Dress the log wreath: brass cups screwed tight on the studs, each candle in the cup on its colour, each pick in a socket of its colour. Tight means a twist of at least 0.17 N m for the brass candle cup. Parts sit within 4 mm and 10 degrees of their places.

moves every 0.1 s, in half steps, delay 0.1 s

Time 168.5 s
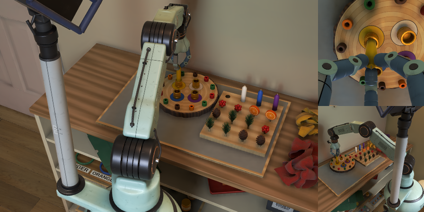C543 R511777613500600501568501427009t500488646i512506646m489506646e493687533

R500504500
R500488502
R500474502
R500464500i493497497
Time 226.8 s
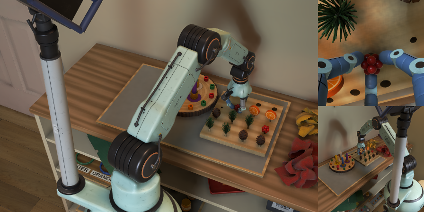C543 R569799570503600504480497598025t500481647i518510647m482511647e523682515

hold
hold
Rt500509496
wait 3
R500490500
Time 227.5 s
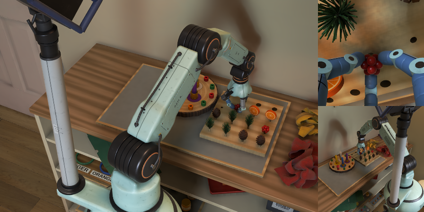C543 R569799570503600504480497598022t500482646i517510646m483510646e523682515

R500472500
R495452507
R489438520500496500500
R477436541500492500500
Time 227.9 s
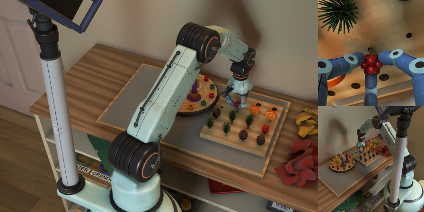C543 R568793570503600504480496598022t500482646i517510646m483510646e521679514

R466448563498488502500
R457460580498484502500
R452472587500484500500
R451478589502484500500i486494494m512493494
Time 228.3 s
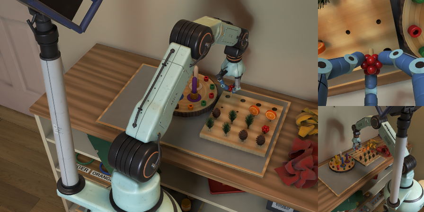C543 R562781583502600504472497596022t500482646i517510646m483510646e516679517

R452480587502484500500
R452484587500486500500
R451490589500486500500
R454506588502486500500
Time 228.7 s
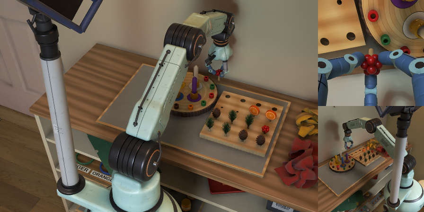C543 R552777600502600504462497592022t500482646i517510646m483510646e511688526

R459528577502488500500
R469542558502492500500
R485544530
R496532512
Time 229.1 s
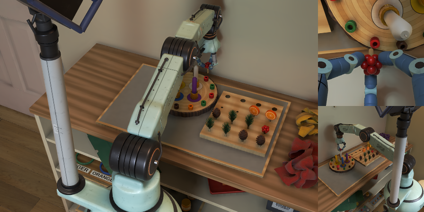C543 R542782619502600504453497588022t500482646i517510646m483510646e508707537

R500514502
hold
hold
hold
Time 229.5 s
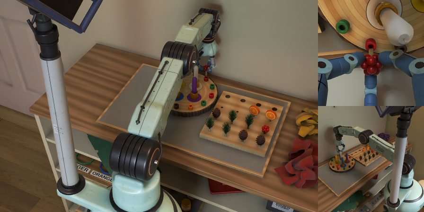C543 R541786620502600505453497588022t500482646i517510646m483510646e508711538

R500506500
R500514500
R500518500
R500518500
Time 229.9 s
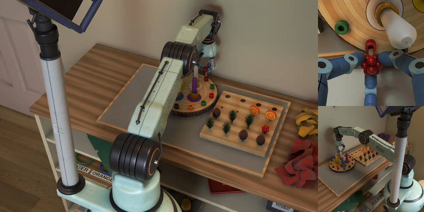C543 R542788620502600505453497588022t500482646i517510646m483510646e508711538

R500520500
R502520498
R502522498
R500522500
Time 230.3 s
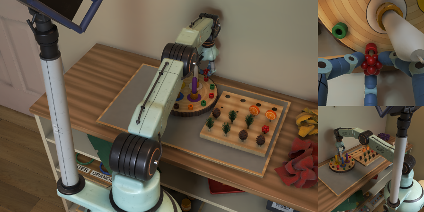C543 R542792620502600505453496588022t500482646i517510646m483510646e508713538

R500516500
hold
hold
hold
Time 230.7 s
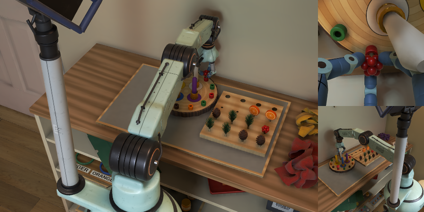C543 R542793620502600505453496588022t500482646i517510646m483509646e508713538

R500504500t500504498i493496497m507497497
R500500500t500499500i499500500m501500500
Rt500498500i502501500m498501500
R500496502t500496500i503502500m497502500
R500476500t500493500i506503500m494504500
R502454498t500493500i506503500
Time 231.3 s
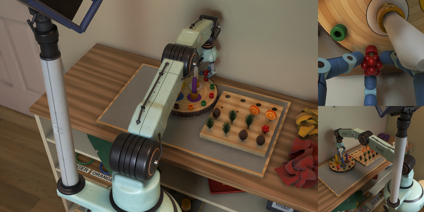C543 R542793620502600505453497588027t500480646i519511646m480510646e508713538

R508430487500504500500i504502500m497502500
R519422473498512500500
R533442445498518502500
R547476422498524502500
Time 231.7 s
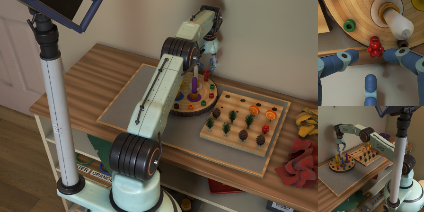C543 R543782618502600505455497589039t500473646i524514646m476513646e509704535

R552496413500528502500t500499500
R555504411500528502500t500499500
R555504411498530502500t500500501
R554504413496532501500
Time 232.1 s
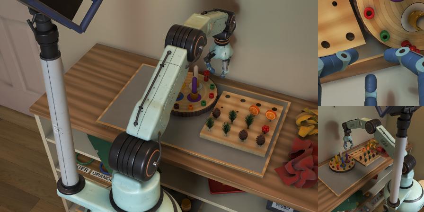C543 R555777599501600504475496597039t500472646i524514646m476513646e513687525

R554506413498532502500
R554508413498532500500
R555506411498532500500
R555504411498534502500
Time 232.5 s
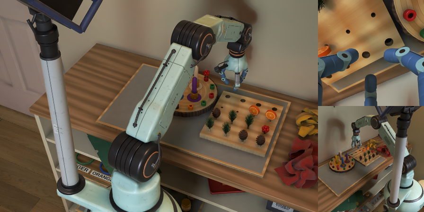C543 R566778580501600502500498600039t500473647i524514646m476513646e518678515

R555506411498534502500
R555508411498534502500
R555510411498534502500
R552516415498532502500
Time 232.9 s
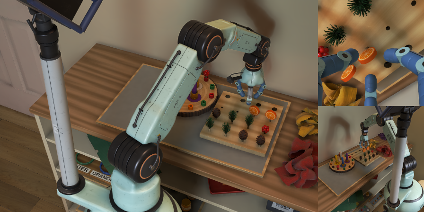C543 R578780560501600501526499597039t500473647i524514646m476513646e524674506

R549532419498530500500
R544548428498526500500
R530558452498518500500
R516562476500512500500
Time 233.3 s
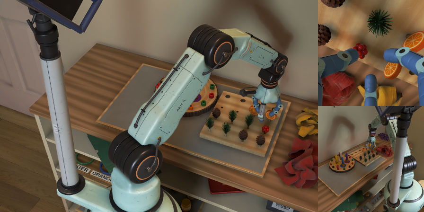C543 R589786542500600500547500588039t500473647i524514646m476513646e531675500

R506556491
R501542496
R500522500
hold
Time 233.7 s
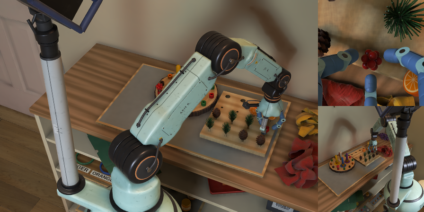C543 R591798539500600500552500586039t500473647i524514646m476513646e535680501

hold
R498498502t500505500i496498500m504498500
R496500501
Rt500506500i496498500
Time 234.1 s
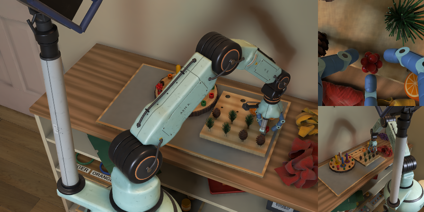C543 R591799539500600500551500586039t500473647i524514646m476513646e535681501

Rt500506500i496498500m504498500
Rt500505500i496498500m504498500
Rt500506500i496497500m504498500
Rt500502499i499499499m501500499
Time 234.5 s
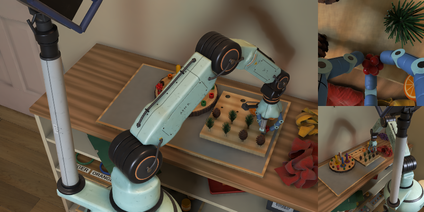C543 R591799539500600500551500586026t500481647i519512647m481511647e535681501

R500496500t500505497i494496497m506497497
R500480500t500509495i489493494m511493494
R500458500t500511494i487492493m513492493
R495436503
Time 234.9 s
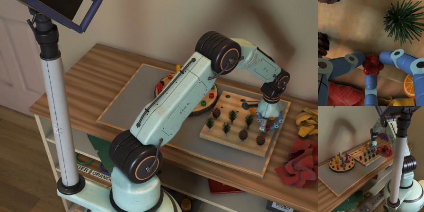C543 R591798539500600500551500586024t500482646i518511646m482511646e534680501

R488420512500496500500t500510496
R473422532500490500500m512493495
R455432552498486500500
R443456568498484502500
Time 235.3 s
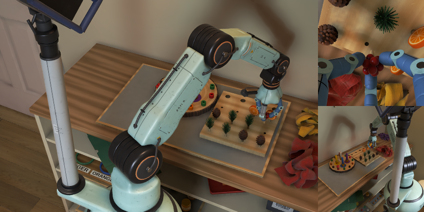C543 R588781542500600501548499588023t500483646i517511646m483510645e528672499

R433480576500480502500
R431498580500478500500
R433506580500480500500
R433510580502480500500
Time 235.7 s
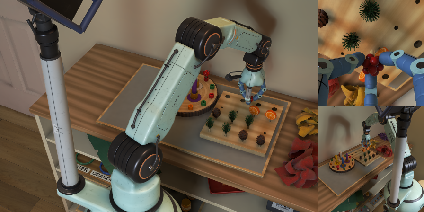C543 R574775558500600499535500594023t500483646i517511646m483510646e520670505

R431512580502480500500
R429514580500480502500
R431516578500480502500
R435520577502482500500
